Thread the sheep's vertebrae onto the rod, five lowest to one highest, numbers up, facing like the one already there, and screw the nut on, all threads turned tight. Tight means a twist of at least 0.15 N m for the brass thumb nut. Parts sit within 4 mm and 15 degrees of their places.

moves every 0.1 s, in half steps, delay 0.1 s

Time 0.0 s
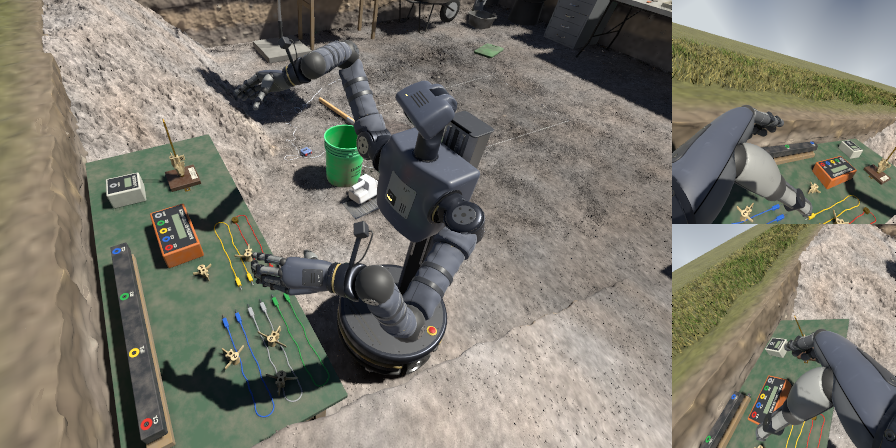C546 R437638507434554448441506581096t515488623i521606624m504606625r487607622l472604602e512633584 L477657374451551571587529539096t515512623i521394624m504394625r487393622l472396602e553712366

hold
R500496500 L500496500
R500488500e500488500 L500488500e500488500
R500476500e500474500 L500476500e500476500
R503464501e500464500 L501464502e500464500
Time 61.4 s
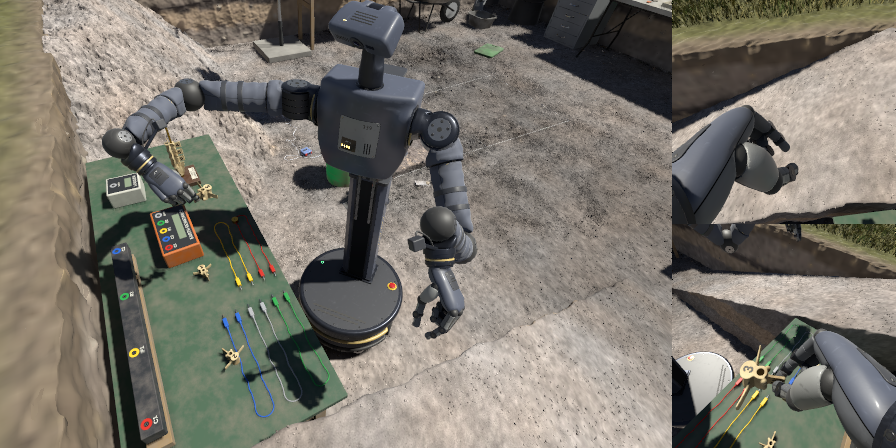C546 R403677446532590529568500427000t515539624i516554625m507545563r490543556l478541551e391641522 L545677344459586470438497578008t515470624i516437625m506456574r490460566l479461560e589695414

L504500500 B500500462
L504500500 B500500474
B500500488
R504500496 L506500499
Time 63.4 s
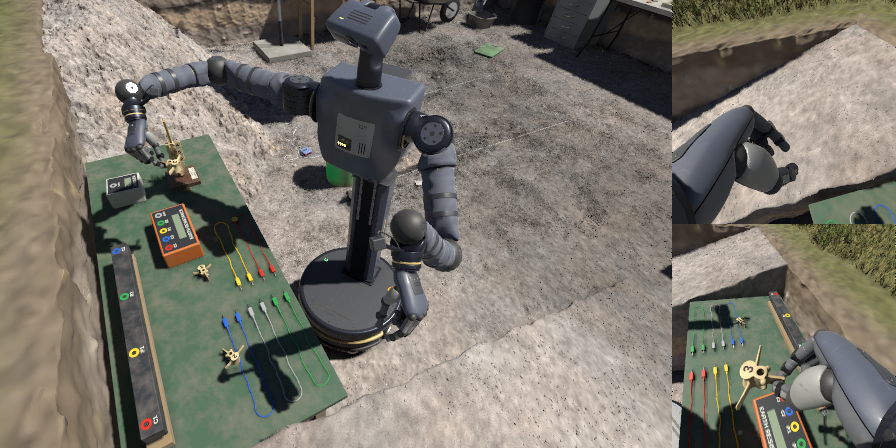C546 R367678481543589487474499404000t515539624i516554625m507545563r490543556l478541551e403643569 L532677343456586474445497583008t515470624i516437625m506456574r490460566l479461560e581696410

R443500560500556500500
R449502559500552500500
R465504546500540500500e530478539 Le500500500
R479500530498526501500e524456526
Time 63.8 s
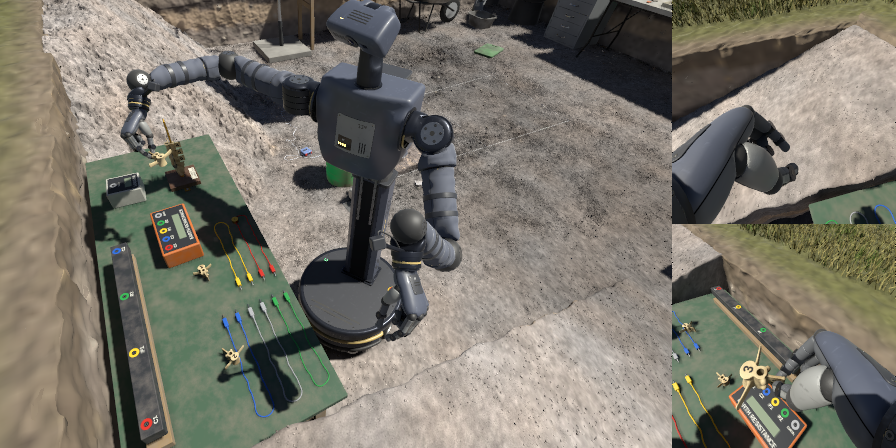C546 R356678492536589472440499420000t515539624i516554625m507545563r490543556l478541551e410642579 L532677343456586474445497583008t515470624i516437625m506456574r490460566l479461560e581696410

R486500521500518500500e515444513
R487500520500516500500e513450509
R487500520500516500500e513458507
R487500522500516500500e514460506
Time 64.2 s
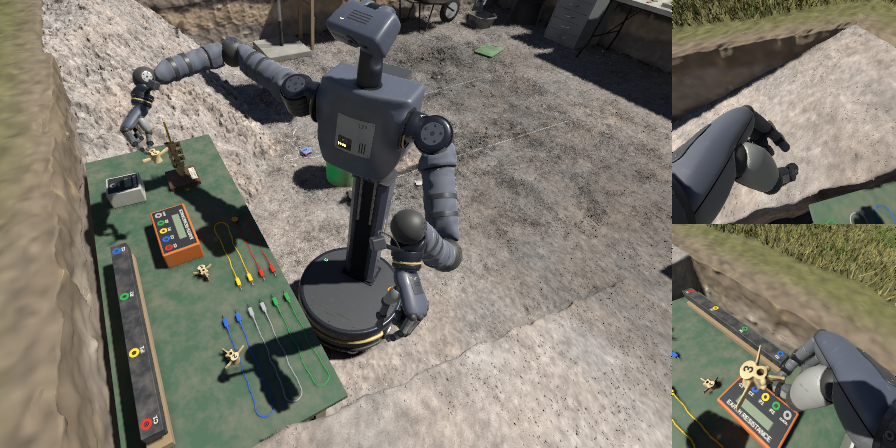C546 R353678496533589468431499427000t515539624i516554625m507545563r490543556l478541551e413633581 L532677343456586474445497583008t515470624i516437625m506456574r490460566l479461560e581696410

R483502533500524500500e521444505
R475502553500538500500e533414504
R471502568498550501500e540396496
R474502578498556501500e541400488
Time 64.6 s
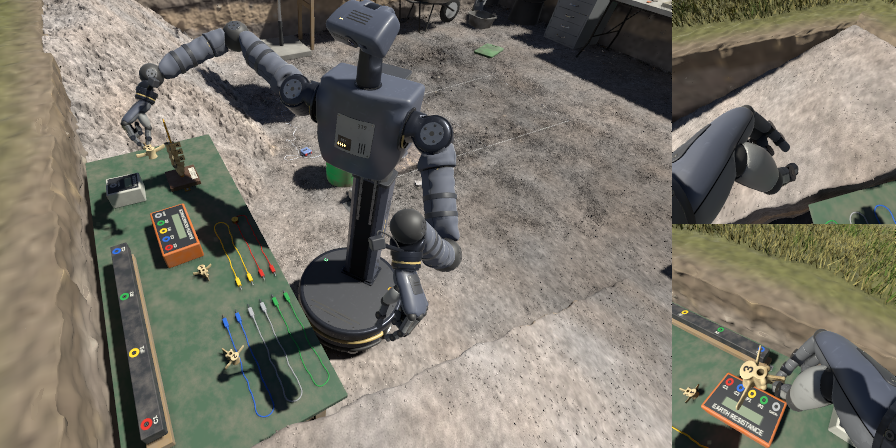C546 R347679506522589459414498449000t515539624i516554625m507545563r490543556l478541551e420615582 L532677343456586474444497583008t515470624i516437625m506456574r490460566l479461560e581696410

R480502581500558500500e539412480
R483502582500556500500e535422476
R489504581498556501500e530432471
R494504581498556501500e528440471
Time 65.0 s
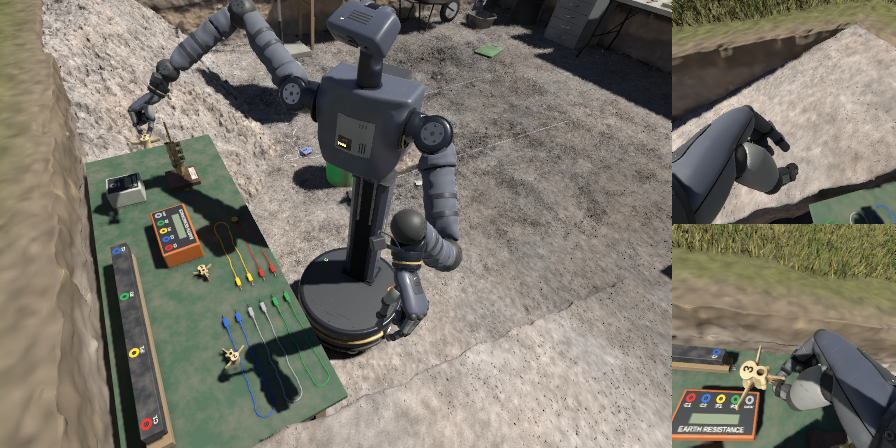C546 R343679522506588454401498484000t515539624i516554625m507545563r490543556l478541551e426601579 L532677343456586474444497583008t515470624i516437625m506456574r490460566l479461560e581696410

R498504581500556500500
R501502582500556500500
R503504581500556500500
R504504581500556500500
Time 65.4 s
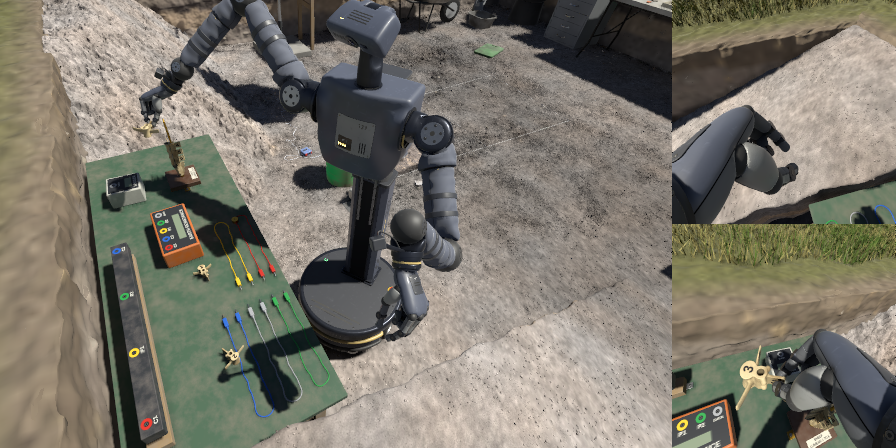C546 R342680539486588454403498526000t515539624i516554625m507545563r490543556l478541551e432590573 L532677343456586474444497583008t515470624i516437625m506456574r490460566l479461560e581696410

R504504581500554500500
R503504581500556500500
R499504579500556500500e491488473
R495504579501556502500e486496476
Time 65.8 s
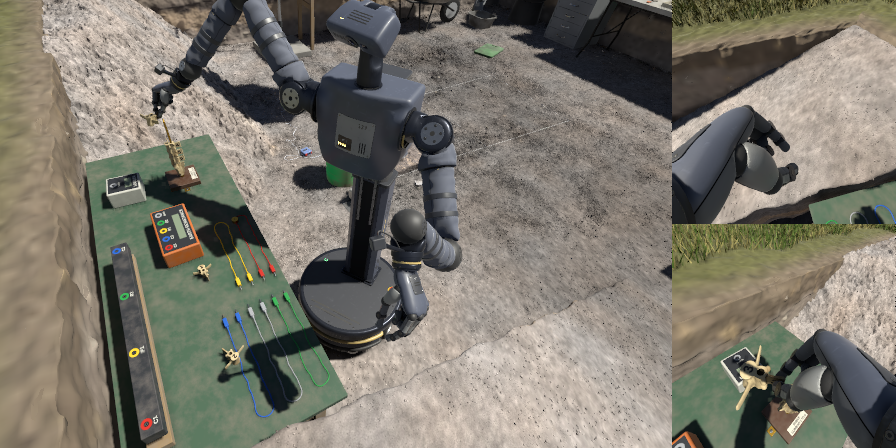C546 R342681557468588464422498563000t515539624i516554625m507545563r490543556l478541551e433584566 L532677343456586474444497583008t515470624i516437625m506456574r490460566l479461560e581696410

R492506573501552502500e479500477
R487504564500548500500e476506479
R486504552500540500500e479510488
R486504538500530500500e483514497
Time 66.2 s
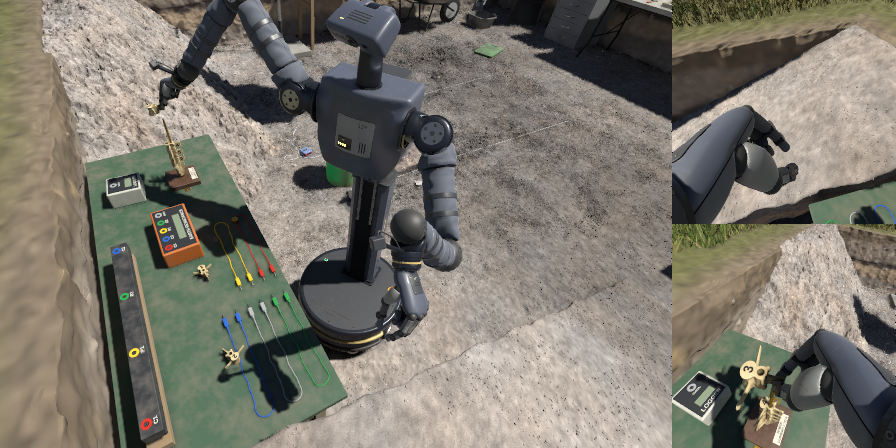C546 R339681573457587478450497587000t515539624i516554625m507545563r490543556l478541551e429584562 L532677343456586474445497583008t515470624i516437625m506456574r490460566l479461560e581696410

R490502525500520500500e488512504
R495500512500510500500e495506503
hold
hold
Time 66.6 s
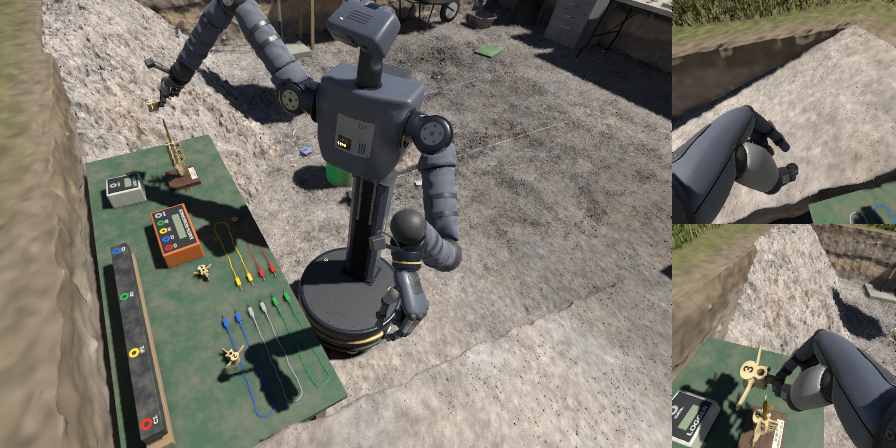C546 R337682578454587484462497592000t515539624i516554625m507545563r490543556l478541551e426586562 L532677343456586474445497583008t515470624i516437625m506456574r490460566l479461560e581696410

R513502496500500500500e511502517
R525508492497502499500e520506535
R523516493e518514545
R516522496e509524545
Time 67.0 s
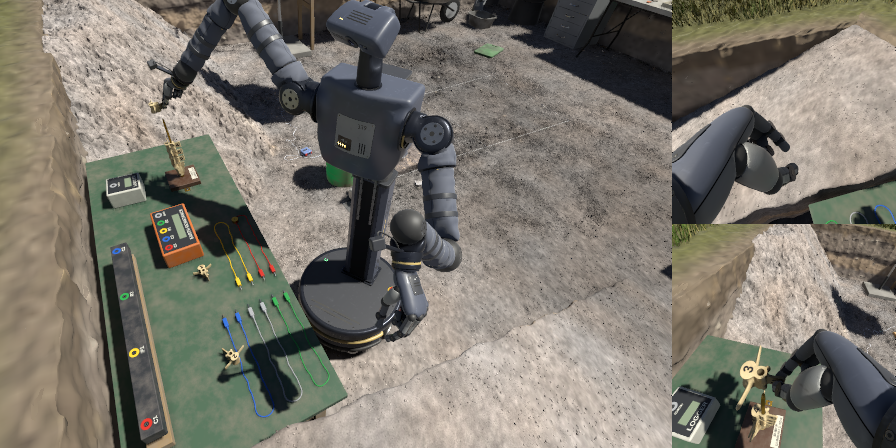C546 R340683577454587483462498593000t515539624i516554625m507545563r490543556l478541551e429586565 L532677343456586474445497583008t515470624i516437625m506456574r490460566l479461560e581696410

R508526498e503526537
R501528497e496526529
R499526498e495524522
R500520500e496522520
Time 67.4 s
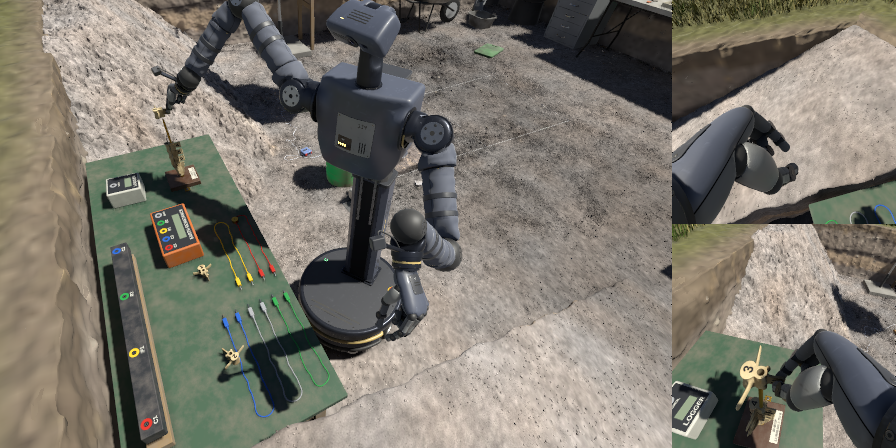C546 R342689576455587483462498593000t515539624i516554625m507545563r490543556l478541551e429593574 L532677343456586474445497583008t515470624i516437625m506456574r490460566l479461560e581696410

R503518501e498520519
R503516501e498520519
R500520500e498522519
R500518500e497522517
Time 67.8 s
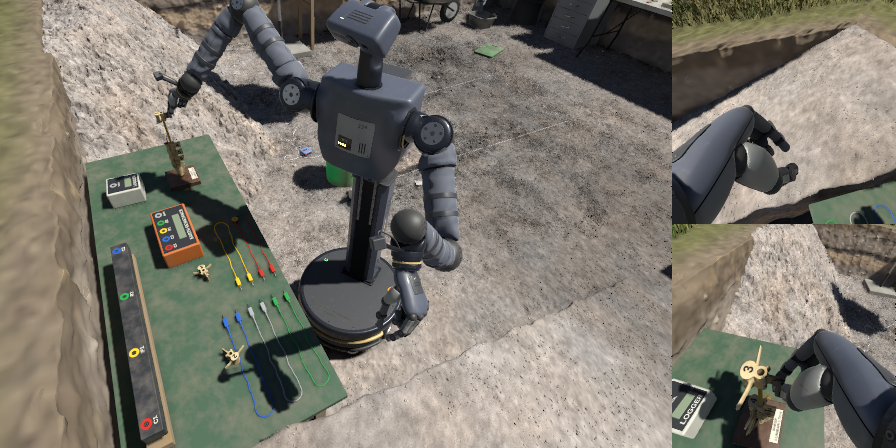C546 R342693576455587483462498593000t515539624i516554625m507545563r490543556l478541551e429598578 L532677343456586474445497583008t515470624i516437625m506456574r490460566l479461560e581696410

R500512500e498514510
hold
hold
hold
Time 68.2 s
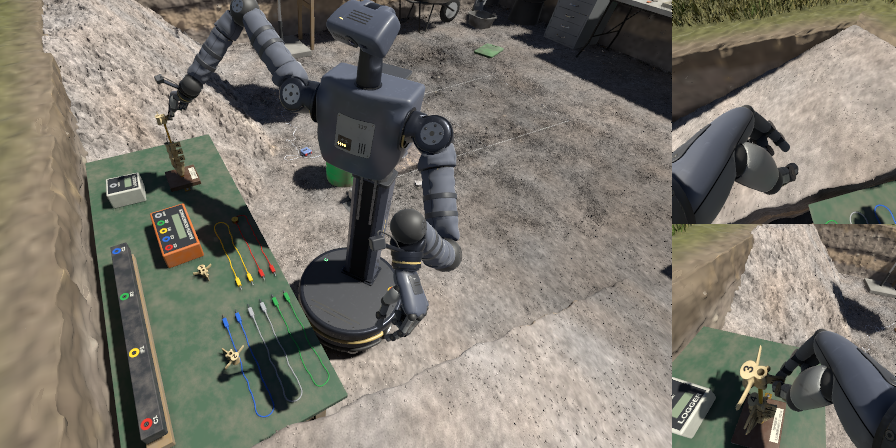C546 R342695576455587483462498593000t515539624i516554625m507545563r490543556l478541551e428599580 L532677343456586474445497583008t515470624i516437625m506456574r490460566l479461560e581696410

R500498500
hold
R501498502
hold
